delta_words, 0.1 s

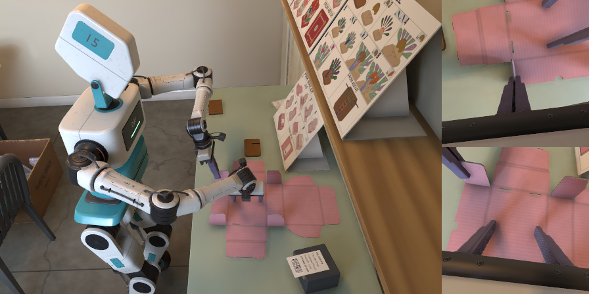R 40 1152 1114, 4 87 48, 100 0 -7, 90. L -77 1123 1227, 24 97 -2, -7 0 -100, 3. Base. Camera 1171, -3 62 78, 100 6 0

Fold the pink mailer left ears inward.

R left 1 down 18 near 1 tipnear 1 open 1 L right 2 down 1 away 2 tipaway 0 close 1 B500500500
